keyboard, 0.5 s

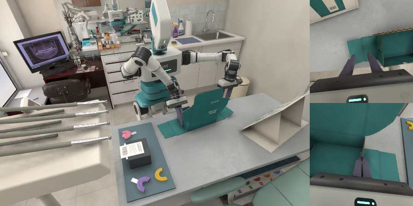R 150 723 785, 24 77 -59, -93 0 -38, 3. L 429 651 906, -7 100 -2, -92 -7 -38, 47. Base. Camera 742, -3 58 82, 100 4 0

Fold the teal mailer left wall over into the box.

R> x3 L> d61 f29 w25 x47
